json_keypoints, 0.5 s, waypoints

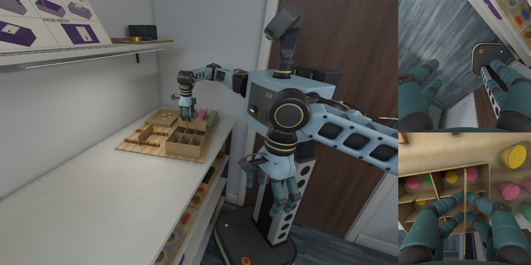R 341 -316 134, -1 -1 -100, -67 -74 1, 0, tips 19 -6 131, 19 8 131, -19 7 131, -19 -7 130. L 331 330 209, 0 0 -100, 0 -100 0, 76, tips 19 46 131, 19 -46 131, -19 -46 131, -19 46 131. Base. Camera 597 577 555, -30 -82 -48, -94 34 1
{"right": {"points": [342.1, -314.6, 254.1, 347.9, -308.3, 134.0, 334.5, -323.2, 134.3], "thumb": [18.6, -6.0, 130.8], "index": [18.6, 7.8, 130.7], "middle": [-18.6, 7.2, 130.6], "ring": [-18.6, -6.7, 130.4]}, "left": {"points": [331.4, 330.6, 328.8, 331.0, 282.1, 208.9, 331.1, 378.5, 208.6], "thumb": [18.6, 46.4, 131.2], "index": [18.6, -46.3, 131.0], "middle": [-18.6, -46.1, 131.2], "ring": [-18.6, 46.2, 131.5]}, "base": [0.0, 0.0, 0.000]}

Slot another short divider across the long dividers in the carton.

{"right": {"points": [344.9, -310.9, 238.4, 349.5, -303.9, 118.2, 338.5, -320.6, 118.5], "thumb": [18.6, 4.2, 126.0], "index": [18.6, -7.8, 123.1], "middle": [-18.6, -7.0, 123.3], "ring": [-18.6, 6.9, 123.5]}, "left": {"points": [331.8, 330.7, 328.7, 331.5, 282.4, 208.8, 331.6, 378.5, 208.6], "thumb": [18.6, 46.2, 131.3], "index": [18.6, -46.0, 131.1], "middle": [-18.6, -46.8, 131.5], "ring": [-18.6, 46.6, 131.5]}}
